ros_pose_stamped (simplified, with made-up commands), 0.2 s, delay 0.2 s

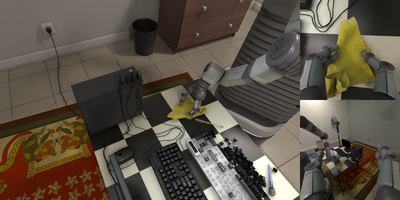R 650 -38 649, -28 96 -7, 96 29 3, 126, tips 0 -75 146, 12 74 147, -12 74 147. L 291 483 25, 19 49 -85, 86 -49 -10, 53, tips 0 36 145, 12 -35 147, -12 -35 146. Camera 170 1085 839, 29 -53 -80, -84 -54 5
right_pose: {position: {x: 0.6500, y: -0.0385, z: 0.6493}, orientation: {x: -0.428, y: -0.592, z: -0.417, w: 0.540}}
right_gripper: {position: 0.1261}
right_thumb: {thumb_x: 0.0000, thumb_y: -0.0749, thumb_z: 0.1456}
right_index: {index_x: 0.0115, index_y: 0.0736, index_z: 0.1467}
right_middle: {middle_x: -0.0115, middle_y: 0.0736, middle_z: 0.1467}
left_pose: {position: {x: 0.2911, y: 0.4831, z: 0.0249}, orientation: {x: -0.838, y: -0.471, z: -0.210, w: 0.176}}
left_gripper: {position: 0.0531}
left_thumb: {thumb_x: 0.0000, thumb_y: 0.0355, thumb_z: 0.1454}
left_index: {index_x: 0.0115, index_y: -0.0347, index_z: 0.1465}
left_middle: {middle_x: -0.0115, middle_y: -0.0346, middle_z: 0.1465}

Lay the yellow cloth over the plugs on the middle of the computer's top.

left_pose: {position: {x: 0.2907, y: 0.4836, z: 0.0190}, orientation: {x: -0.837, y: -0.473, z: -0.211, w: 0.176}}
left_gripper: {position: 0.0535}
left_thumb: {thumb_x: 0.0000, thumb_y: 0.0358, thumb_z: 0.1455}
left_index: {index_x: 0.0115, index_y: -0.0348, index_z: 0.1464}
left_middle: {middle_x: -0.0115, middle_y: -0.0347, middle_z: 0.1464}
